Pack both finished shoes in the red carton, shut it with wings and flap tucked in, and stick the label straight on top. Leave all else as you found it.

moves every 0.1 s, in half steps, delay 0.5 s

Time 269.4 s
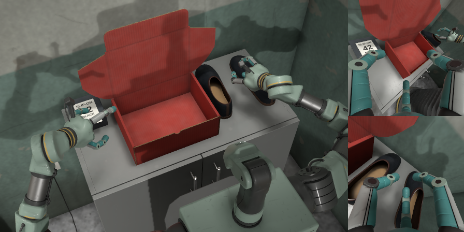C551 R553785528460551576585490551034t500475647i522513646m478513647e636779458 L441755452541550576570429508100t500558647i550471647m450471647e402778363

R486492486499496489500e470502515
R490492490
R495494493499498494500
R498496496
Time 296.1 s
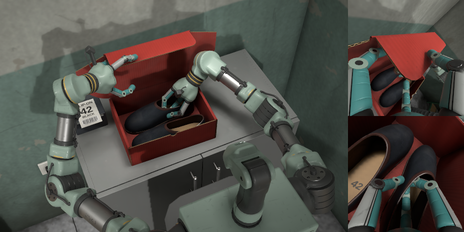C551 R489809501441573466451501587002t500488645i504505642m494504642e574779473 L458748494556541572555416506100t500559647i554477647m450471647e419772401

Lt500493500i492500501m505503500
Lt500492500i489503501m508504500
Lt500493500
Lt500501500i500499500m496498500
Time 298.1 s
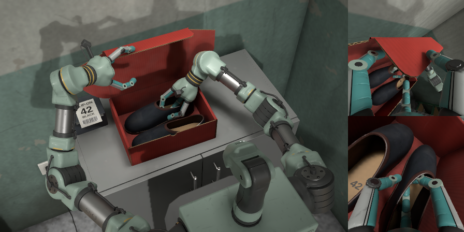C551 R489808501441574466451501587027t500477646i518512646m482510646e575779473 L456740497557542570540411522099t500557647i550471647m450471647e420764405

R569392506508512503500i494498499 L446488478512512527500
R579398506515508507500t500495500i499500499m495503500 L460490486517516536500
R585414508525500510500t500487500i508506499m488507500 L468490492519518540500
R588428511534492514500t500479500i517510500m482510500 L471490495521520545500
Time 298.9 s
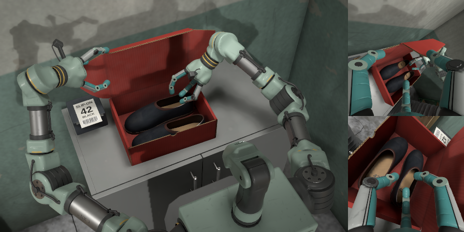C551 R505782503437574477457491590051t500466647i529517647m471517647e591768477 L437735490555547569554417514099t500557647i550471647m450471647e413755398

R590450515546482516500 L472490493521520545500
R589450514546480516500i501500500 L471492495521520545500
R582450516546480516500 L471490495521520545500
R572450519546480513500 L471492495519520543500
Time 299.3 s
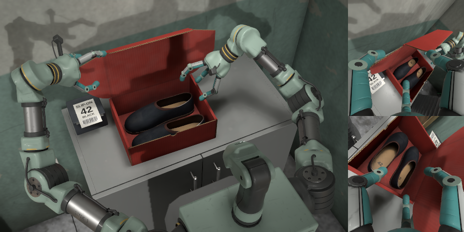C551 R516774506432572487452470583096t500443647i548528647m452528647e604768476 L432734489551551569571429500099t500557647i550471647m450471647e411750396

R553448524546480506500 L469492494519520543500
R535448530547480502500 L469492494521520545500
R520448533548480497500e477482513 L471494492521522545500
R510448536548480494500 L471492492521522545500
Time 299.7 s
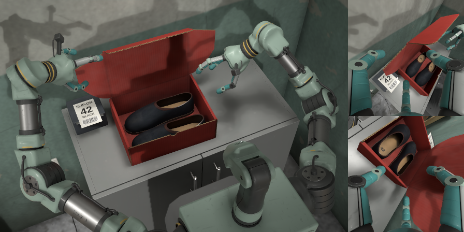C551 R530767509427568497448447567100t500442647i550529647m450529647e615769473 L428733489546555569584449484099t500557647i550471647m450471647e410746394

R507448536547480492500 L472494493521522545500
R506446538549480490500 L471492495521520545500
R504446537549480490500 L472492501521520542500
R504446537549480493500 L474492510517518539500
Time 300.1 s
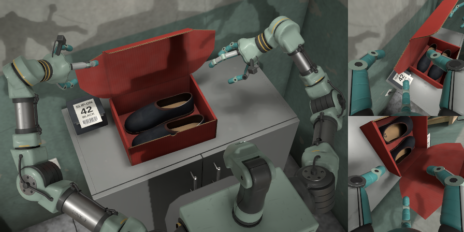C551 R537759514425566506444431546100t500442647i550529647m450529647e617767472 L423732488541558571591472470099t500557647i550471647m450471647e409742392

R504448537549480493500 L477494535514514531500
R506448538549480493500 L483496558510510523500
R506450538547480492500 L489496565
R506448538547480492500e457480512 L494498559
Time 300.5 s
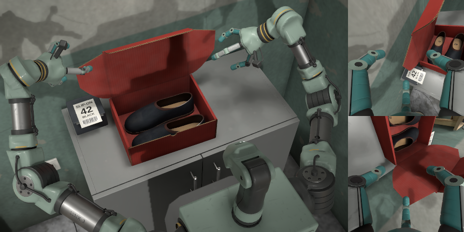C551 R538751521427566515436425518100t500442647i550529647m450529647e613763474 L417732488534559573590501457099t500557647i550471647m450471647e408741390

R506448538547480492500e453484511 L497496539
R503448538547482492500e453482511
R491450547542484492500
R477454555535486494500
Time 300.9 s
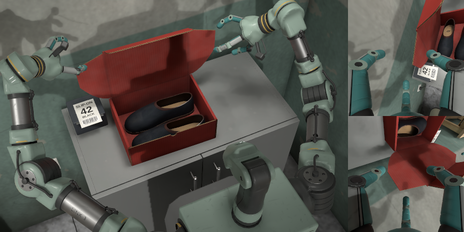C551 R538743527427564524433427491100t500442647i550529647m450529647e608759476 L414732496532559574587513452099t500557647i550471647m450471647e412737395

R465462564524490496500 L501498498
R458472563
R463480550
R475488531
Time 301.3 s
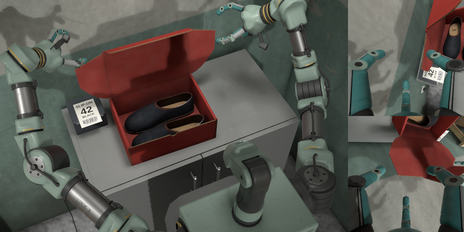C551 R538737533427561531432433470100t500442647i550529647m450529647e602756478 L414731500531559574587514452099t500557647i550471647m450471647e416734399

R487492513
hold
R500496497502502501500
hold
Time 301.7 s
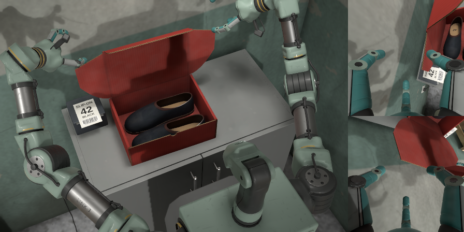C551 R532732544426559533432438460100t500442647i550529647m450529647e592749479 L414732501531559574587514452099t500557647i550471647m450471647e416734400

hold
hold
hold
hold
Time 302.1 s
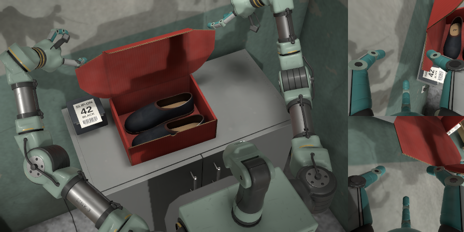C551 R531731545427559534432438460100t500442647i550529647m450529647e589747479 L414731500531559574587514452099t500557647i550471647m450471647e416734400

L504496495
R501498496
L504496495
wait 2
R485506493 L518508506
R465518490 L535518517
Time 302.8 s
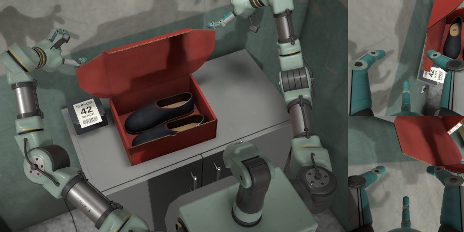C551 R531731545427559534432438460100t500442647i550529647m450529647e590748479 L414731500531559574587514452099t500557647i550471647m450471647e416734400

R438534485497502500500 L556534532500500497500e519538530
R424544483493504502500 L567544540499496494500
R427546483488510506500 L564548538494490488500
R440544486481516508500 L553544529494484482500
R466534488476522511500 L533534513490478474500
R487526490469528514500e487526497 L517526501486472469500
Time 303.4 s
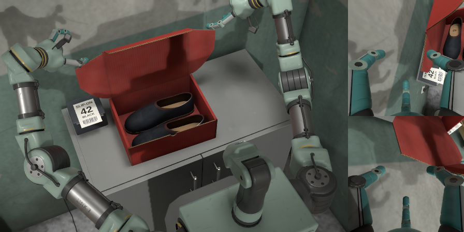C551 R527734544427559534432438460100t500442647i550529647m450529647e588750479 L418733502531559574587514452099t500557647i550471647m450471647e416736401

R503518490465532516500 L507520491484468465500
R510518487465536516500 L502516484484464465500
R512516484465538516500 L502516481484464465500
R512516481465538516500 L505516481484462465500
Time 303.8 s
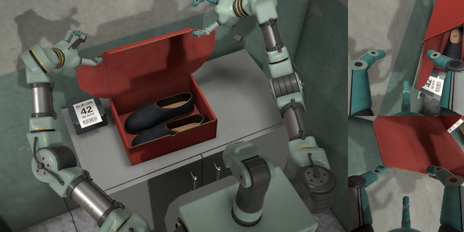C551 R517740543427559534432434469100t500442647i550529647m450529647e583756479 L426740508531559574590507457099t500557647i550471647m450471647e418743404

R509516479465538516500 L506516479484462465500
R507514478465538516500 L509516479484460465500m499501499
R506514477465538516500 L512514479484460465500t500500499
R504514475466540517500 L515514478486460466500m498502499
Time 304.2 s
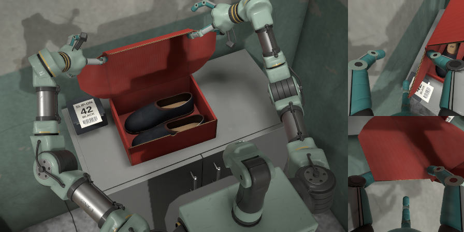C551 R517744542428560536434425493100t500442647i550529647m450529647e584760479 L427744507529559575595488473100t500558647i550471647m450471647e417747403

R503514474466540517500 L516514480486460466500t500499500m498503500e501530498
R503512474468540518500 L518514481487460464500
R501512473470540519500t500500499 L522514482489460466500
R497512472468540521500e504522495 L524514483490460464500
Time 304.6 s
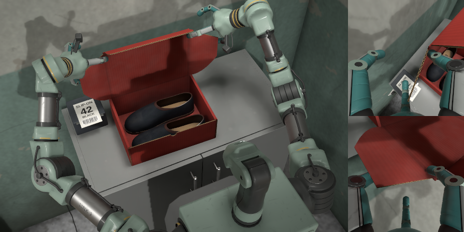C551 R519746539431561539441422519100t500442647i550529647m450529647e587763478 L427746504525561575595469493100t500558647i550471647m451469646e415750401

R494512469470540522500e501524496 L526512483493458464500m498502500
R492510468473540525500t500499500e499528494 L529510482497460465500
R492506465483536528500 L529506482506464467500
R494500465494530533500 L529500482516470470500
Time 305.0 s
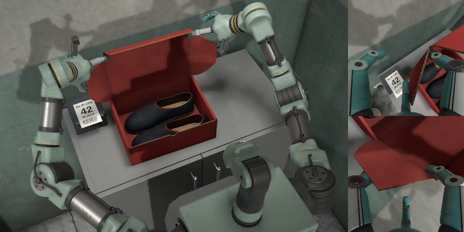C551 R519749536434563542454423544100t500442647i551528647m450529647e590765478 L429749501521562576587452515100t500558646i550471647m450471646e415755400

R499492469503520541500t500498501 L523494480529480472500t500501500m498501501
R503486474510512546500 L516486480537488473500
R509482482509504550500t500498500 L508484481539496470500
R512482491503500551500 L498482486534498466500
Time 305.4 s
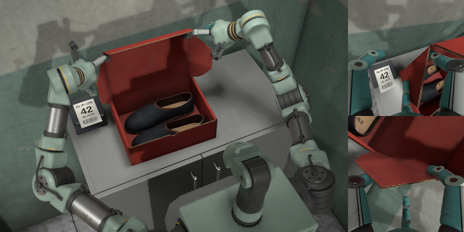C551 R518751531437561547477427565099t500443646i550529647m450529647e591769477 L433751498516561578569437535099t500557647i550471647m450472646e414760399

R514486501491498547500 L491486493524502460500m498504500
R515490510479498542500e494536485 L486490499513504454500m498505500
R512494514467496532500t500501500e492510497 L483494505499506453500m498505499
R506496518457494525500 L485496509486506453500
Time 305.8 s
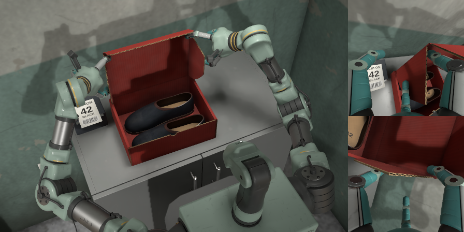C551 R518750528431548554497424564101t500441647i550529647m450529647e594780474 L436750496516548587557424531100t500558647i550471647m450469647e415772395

R502496517452492516500 L487496513476508456500
R499496517450492509500 L490496513470508461500
R498498516450492499500 L493496512463508466500
R496498515451494492500 L494498513458506472500m497502500
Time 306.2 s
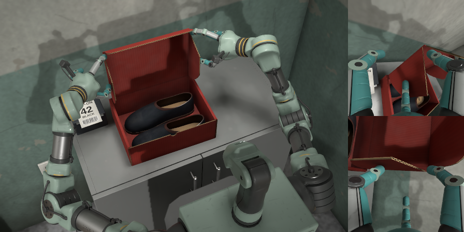C551 R520748528421533551514428568101t500441646i550529647m450529647e595787471 L434748495524533591540411521100t500558647i550471647m450470647e417780393

R494498513450494486500 L498498516455508477500e511414544
R493498512454492481500 L500498516452508483500m496502500e517404549
R490500510459488475500 L503498515451512492500
R485500506466484468500 L509500515453516501500m496501500
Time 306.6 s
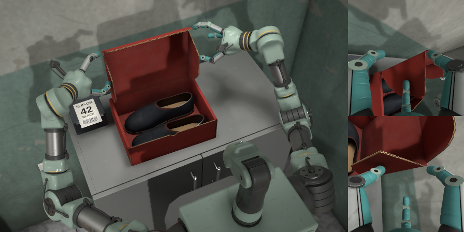C551 R520748531416537539517449584100t500442646i550529647m450529647e595780473 L432749497536537586520407531099t500558647i550471647m451472646e417774397

R480502502478478467500 L512502514461522510500
R478504498489472471500 L519502512473526515500
R479506491506468482500 L522504507492530517500
R480508484519468492500 L524506501509532517500
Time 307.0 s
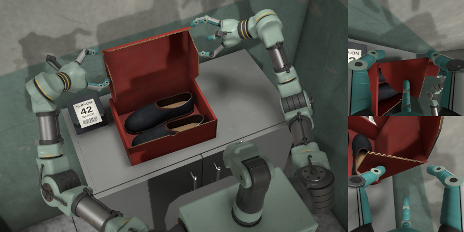C551 R519749533418552524510471595100t500442646i550529647m450529647e593767477 L432749500545551573511415552099t500558647i550471647m451472646e418761404

R483508479528472504500 L527508495522530517500m497500501
R489506479528476509500 L523506490527524514500
R494502482523484510500t500500501 L517504491524516509500m498499501
L511500493516508505500m499500500
